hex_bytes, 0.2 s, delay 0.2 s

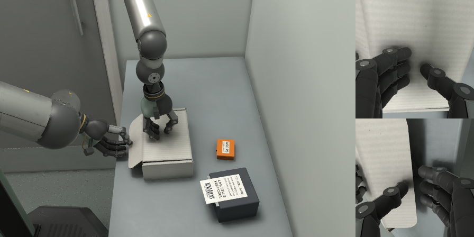R -185 890 784, 74 67 5, -67 74 -5, 15, tips 0 -18 145, 23 14 146, 0 14 146, -23 14 147. L -65 835 795, 8 100 1, 100 -8 6, 12, tips 0 17 145, 23 -14 146, 0 -13 146, -23 -13 146. Base. Camera 932, -1 70 71, 100 2 0

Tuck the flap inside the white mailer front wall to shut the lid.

8037907348E17F8800EC5800800800800800800800800800800800800800800800800800800DDE8008008008008008008007F08028008008008048007FF
